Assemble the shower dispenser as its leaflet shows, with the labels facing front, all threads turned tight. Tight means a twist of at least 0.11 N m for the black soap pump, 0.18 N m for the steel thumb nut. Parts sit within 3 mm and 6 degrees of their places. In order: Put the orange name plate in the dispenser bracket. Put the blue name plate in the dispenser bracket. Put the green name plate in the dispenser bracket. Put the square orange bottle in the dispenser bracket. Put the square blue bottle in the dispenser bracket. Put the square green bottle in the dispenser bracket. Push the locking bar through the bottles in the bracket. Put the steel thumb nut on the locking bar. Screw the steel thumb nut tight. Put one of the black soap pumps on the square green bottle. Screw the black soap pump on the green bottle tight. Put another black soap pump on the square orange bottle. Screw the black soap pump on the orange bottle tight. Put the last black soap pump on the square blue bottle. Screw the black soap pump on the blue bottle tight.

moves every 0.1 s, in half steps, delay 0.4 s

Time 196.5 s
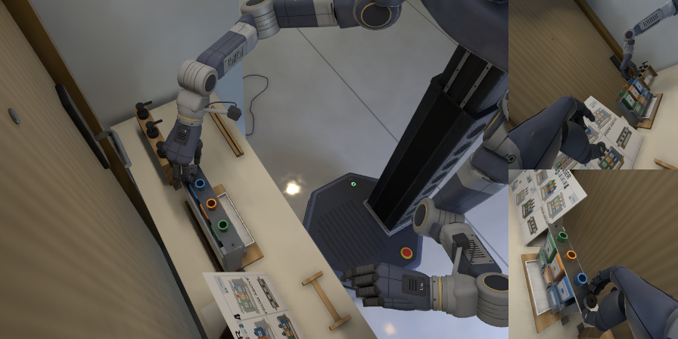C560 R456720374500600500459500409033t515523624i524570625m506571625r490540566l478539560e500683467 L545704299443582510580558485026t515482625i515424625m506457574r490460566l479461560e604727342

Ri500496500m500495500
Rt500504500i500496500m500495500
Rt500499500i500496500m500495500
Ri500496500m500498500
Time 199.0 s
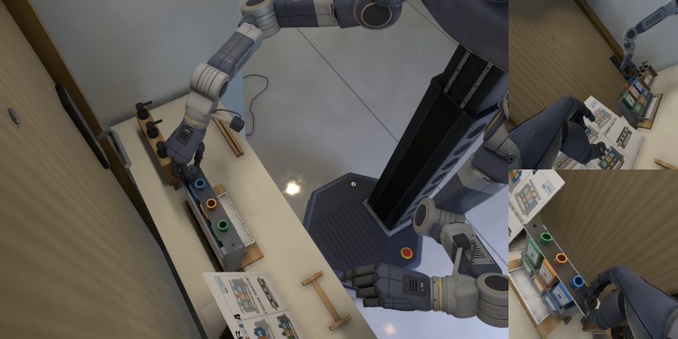C560 R456720374500600500435500424017t511529624i524559625m507564625r490541557l479541552e500683467 L546704299443582510580558485026t515482625i515424625m506457574r490460566l479461560e604727342

R501498504502528500500t513532487
R499498504500528500500
R499498504500526500500t516531487m498481491
R499498506500520500500
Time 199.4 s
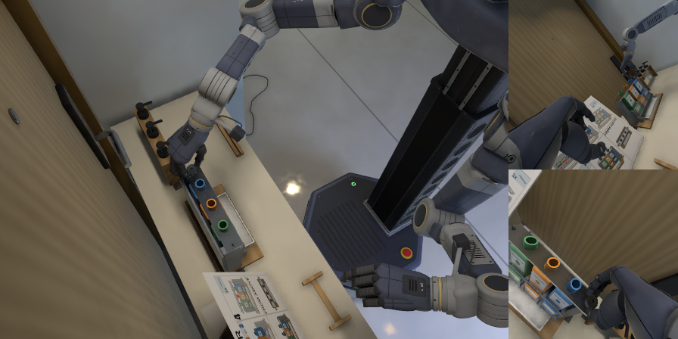C560 R456721374499600500421499438016t508530623i524558624m507564625r490542556l478542551e499682466 L546704299443582510580558485026t515482625i515424625m506457574r490460566l479461560e604727342

R499498506500514500500t519532487
R500498502500500500500
hold
Rt520532486
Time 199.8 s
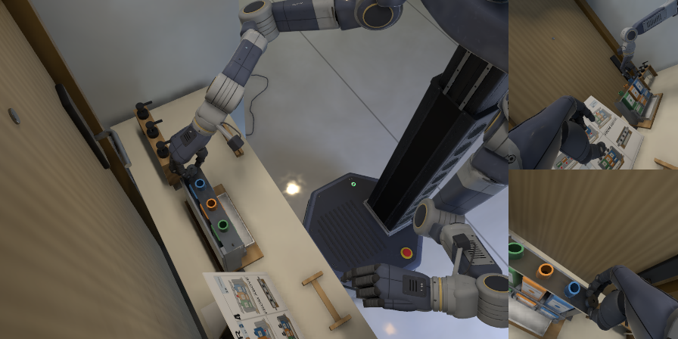C560 R456721373499600499411499453015t506531623i524557624m505564626r490543556l478542551e499683463 L546704299443582510580558485026t515482625i515424625m506457574r490460566l479461560e604727342

hold
Rt521532486i497487495
Rt519529489m501485493
Rt518529489i498491497
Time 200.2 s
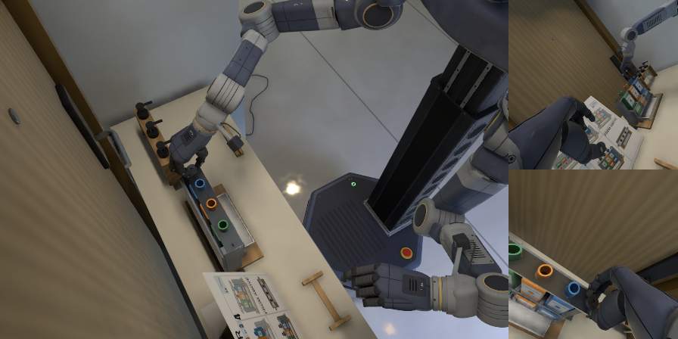C560 R456721374500600499411499454015t507531623i524557624m504564625r490543556l478542551e499683462 L546704299443582510580558485026t515482625i515424625m506457574r490460566l479461560e604727342

Rt516512498i498504501m501481486r500500501
Rt511489504i495528504m501474468r500500503l500499501
R502500502t506470503i492543501m501478457r500499503l501499503
Rt498464499i494534498m501483455r500499505l500499505
Rt498473497i495521495m501495471r500499504l500499505
Rt500484496m501501491l500499503
Rr500500502l500500502
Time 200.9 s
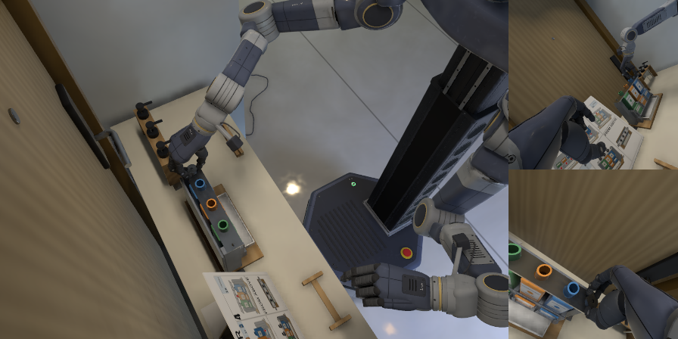C560 R455721374499600499411499454021t517527625i523566627m505560620r490542557l478542551e499683462 L545704299443582510580558485026t515482625i515424625m506457574r490460566l479461560e604727342

Rr500500502l500500502
Rm500500499r500500502
Rr500500502
Rl501500501
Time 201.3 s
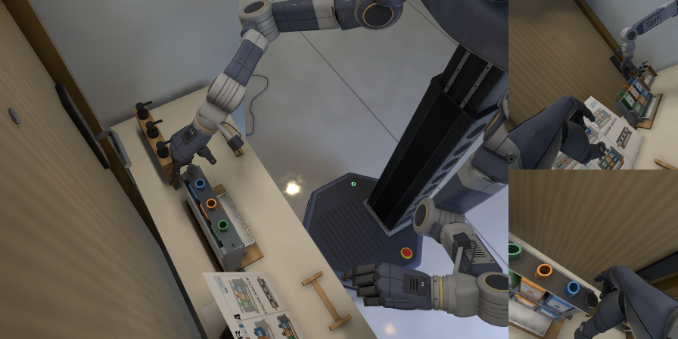C560 R456720374499600499411499455067t515492624i516603625m506544576r490541562l478540556e499684462 L546704299443582510580558485026t515482625i515424625m506457574r490460566l479461560e604727342

Rr500499501
Rr500499501
Rl500499501
hold
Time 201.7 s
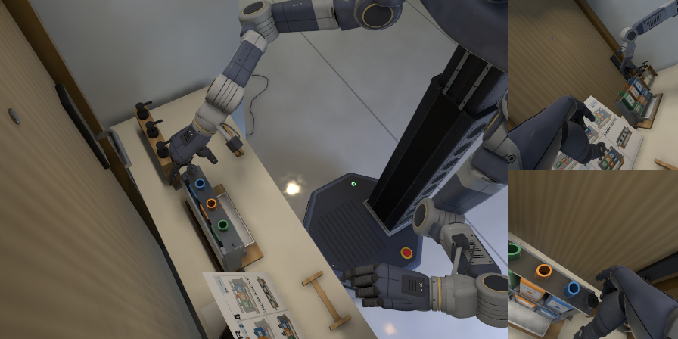C560 R456721374500600499411499455071t515488623i515605624m506544574r490541564l478540558e499684462 L545704299443582510580558485026t515482625i515424625m506457574r490460566l479461560e604727342

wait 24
R502478502
R499460504502496502500
R492462512507486505500
R486476521514474509500t500509501i500496501
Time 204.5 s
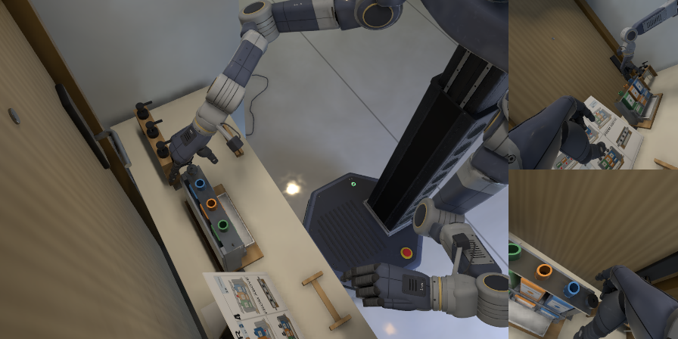C560 R456721374500600499411499455071t515488623i515605624m506544574r490540566l478539560e499684462 L546704299443582510580558485026t515482625i515424625m506457574r490460566l479461560e604727342

R480486531519466513500t500517502i500489502e496472523
R474488536520462517500t500516501i500488501e497470527
R472492536520460518500t500513500i500487500
R474496536518460519500t500512500i500489500
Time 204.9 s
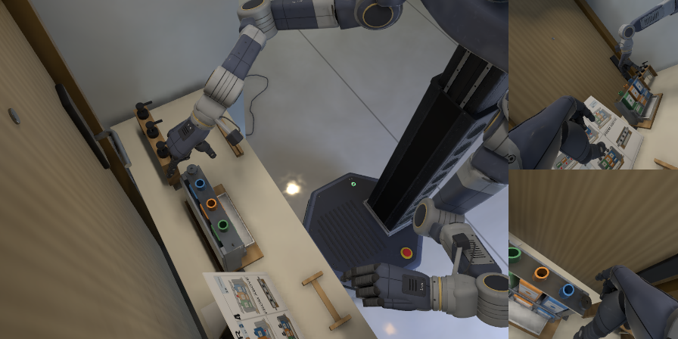C560 R456716374499600501412499452071t515488623i515605624m506544574r490540566l478539560e498680463 L546704299443582510580558485026t515482625i515424625m506457574r490460566l479461560e604727342

R472498536516460521500t500513500i500488500
R470502534515460524500t500512500i500488500
R472506532513462522500t500503500i500489500
R474510532511464522500t500501500i500495500e515498534
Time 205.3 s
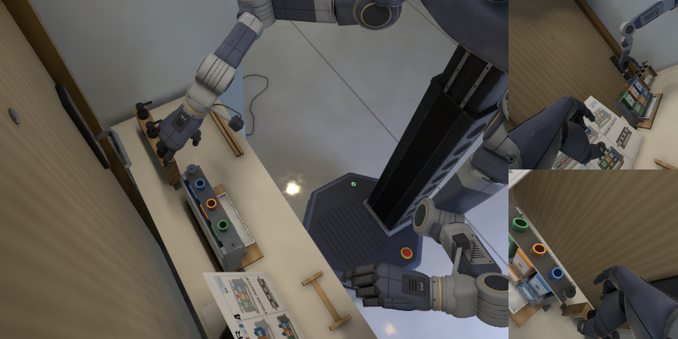C560 R449713382484598514430499428046t515506624i515591625m506544574r490540566l478539560e498675469 L545704299443582510580558485026t515482625i515424625m506457574r490460566l479461560e604727342

R477510527508468521500t500502500i500496500
R478510521506472519500t500499500i500498500
R481512516505476515500t501508498i501490498m500500499r500500499l501500499
R484512513505478513500t500501500i500499500m499500500r500500501l501500500
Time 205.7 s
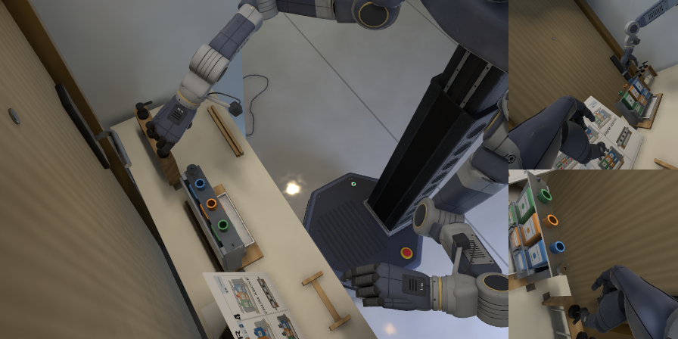C560 R442713390464592518454499411025t515519625i515576626m506544574r490540566l478539560e500674476 L546704299443582510580558485026t515482625i515424625m506457574r490460566l479461560e604727342

R487512509502482512500t500501500i499502500m500500501
R489510506500488510500m500500501
R495506503
R500502500500498502500
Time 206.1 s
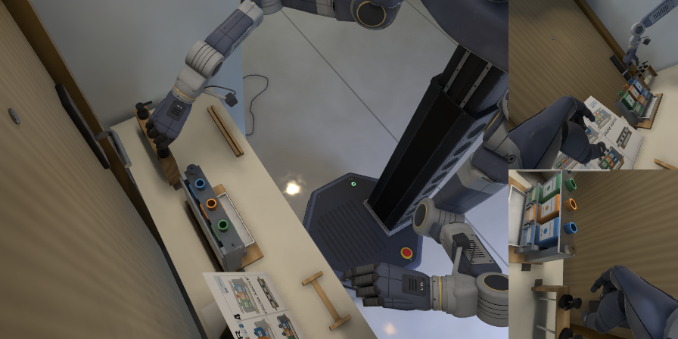C560 R436715394449585514473499404024t515519624i516572625m506544574r490540566l478539560e503675482 L546704299443582510580558485026t515482625i515424625m506457574r490460566l479461560e604727342

Rr500500499
hold
hold
hold
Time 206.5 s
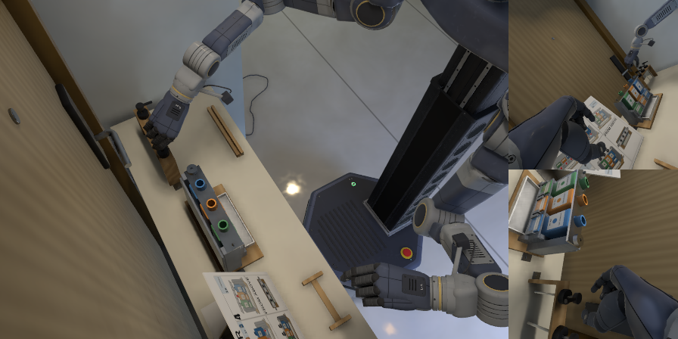C560 R433717396441581509484499401021t515522624i515572625m506544575r490540567l479539560e505676484 L545704299443582510580558485026t515482625i515424625m506457574r490460566l479461560e604727342

hold
R504498499
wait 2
R502498500
hold
R502500500
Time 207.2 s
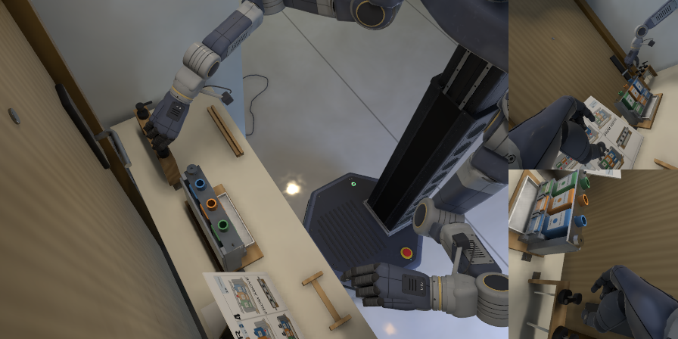C560 R433718395441580509485499401021t515522624i515572625m506544575r490540566l479539560e505676483 L545704299443582510580558485026t515482625i515424625m506457574r490460566l479461560e604727342

R502510502500498498500
R502520502
R503526504
R502526502502500500500
R502522502e499504496
R502516500
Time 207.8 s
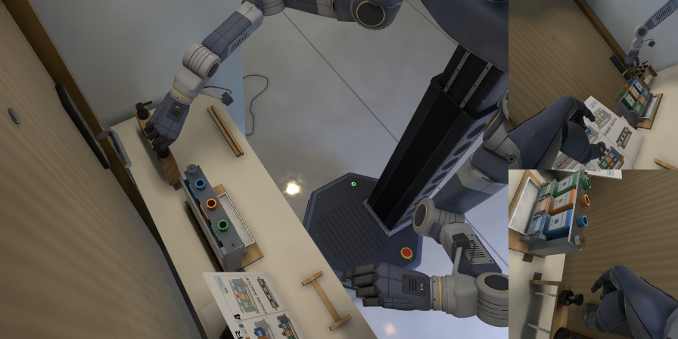C560 R433719395442581508485499401021t515522624i515572625m506544575r490540566l479539560e505677483 L545704299443582510580558485026t515482625i515424625m506457574r490460566l479461560e604727342

hold
hold
Rt500504500i500497500
Rt499512500i500489500
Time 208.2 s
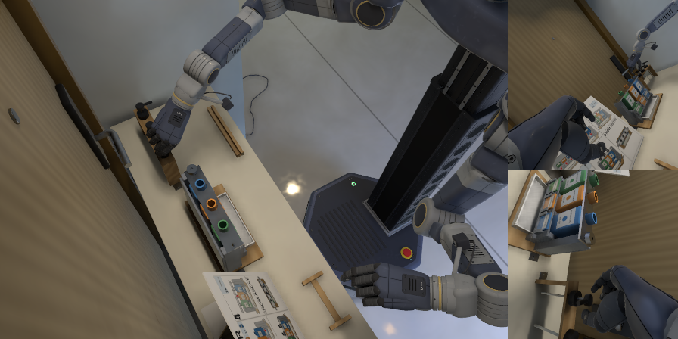C560 R433724396442581509486500401021t515522624i515572625m506544575r490540566l479539560e506679483 L545704299443582510580558485026t515482625i515424625m506457574r490460566l479461560e604727342

Ri500489500
Rt500510500i501489500
Rt501502499i501497499m500500499l500500499
Rt502508497i502492497m500500497r500500497l500500498
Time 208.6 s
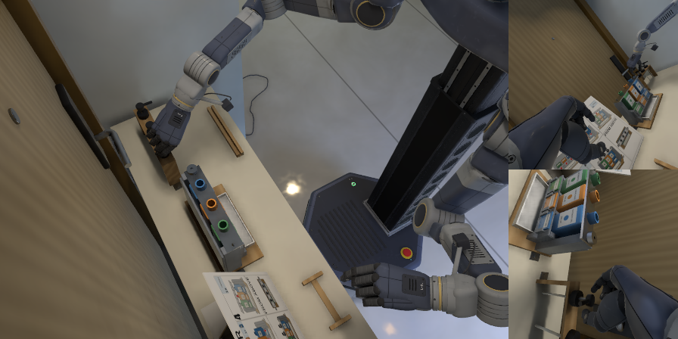C560 R433725396442581509486500401018t515524624i515571625m506544575r490540566l479539560e506679483 L545704299443582510580558485026t515482625i515424625m506457574r490460566l479461560e604727342

Rt502513495i502488495l500500497
Rm500500497r500500497
Rt501514496i501487496m500500497r500500497l501501497
Rm500500497r500500497
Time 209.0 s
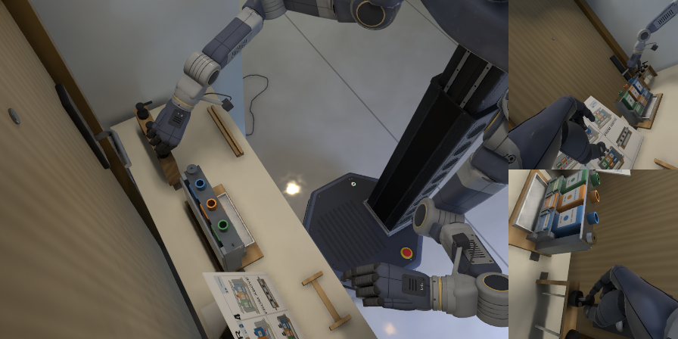C560 R433725396442581509486500401009t515530625i515564626m506544574r490540566l479539560e506679483 L545704299443582510580558485026t515482625i515424625m506457574r490460566l479461560e604727342

Rm500500497r500500497l501501498
Rm500500497r500500497l500500498
hold
R502496500m500500497r500501498l500500498
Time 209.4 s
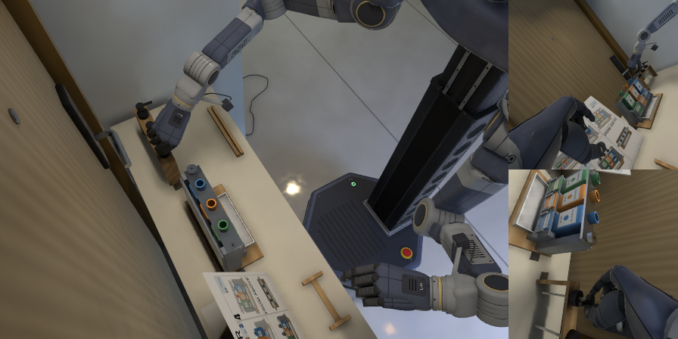C560 R433725396442581509486500401008t515531624i515563625m506544570r490540561l479540556e506679483 L545704299443582510580558485026t515482625i515424625m506457574r490460566l479461560e604727342

R504482499
R504464501m500500497r499501499l500501499
R502446502
R502432500m500501498r499501499l500501499
R502418500e489454504
